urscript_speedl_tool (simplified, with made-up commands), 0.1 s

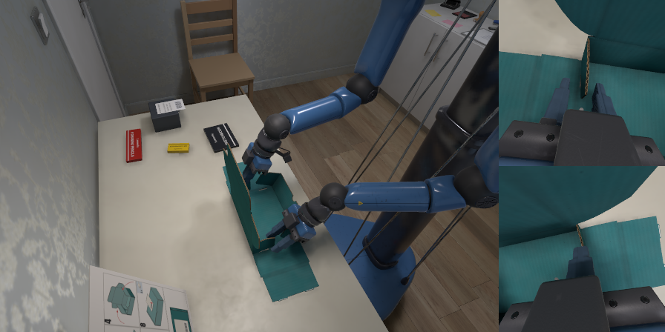R -4 749 637, -41 91 -12, -28 0 96, 0. L 83 786 432, -66 72 -19, -28 0 96, 36. Base. Camera 825, 1 73 68, 100 -1 0

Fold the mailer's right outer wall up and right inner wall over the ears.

right: speedl(in_tool([0.000, 0.000, 0.000, 0.00, 0.00, 0.00]), a=5)
right: rq_move(255)
left: speedl(in_tool([0.010, 0.004, 0.093, 0.02, -0.09, -0.02]), a=5)
left: rq_move(177)
set_base([0.000, 0.000, 0.00])
